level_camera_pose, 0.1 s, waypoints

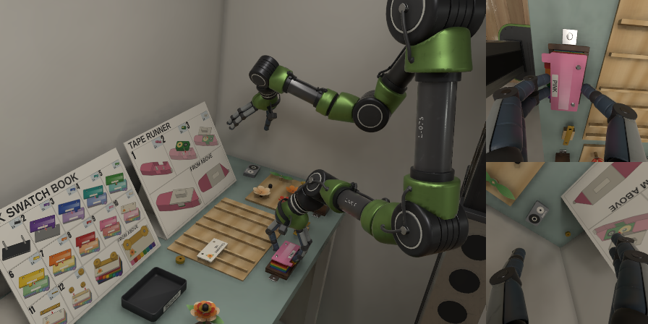R 83 643 1518, -37 90 23, -85 -22 -49, 126, tips 0 -75 146, 12 74 147, -12 74 147. L 193 806 1060, 0 100 0, -88 0 48, 45, tips 0 30 145, 12 -32 146, -12 -32 147. Base. Camera 1675, 4 46 89, 100 -9 0
R521661630463590523415478451126t500500500i500500500m500500500 L548702515500600500412500548045t500500500i500500500m500500500 B500500500

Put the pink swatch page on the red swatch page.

R521661630463590524415477452126 L548702515500600500411500546051t500505500i500497500m500497500 B501499500
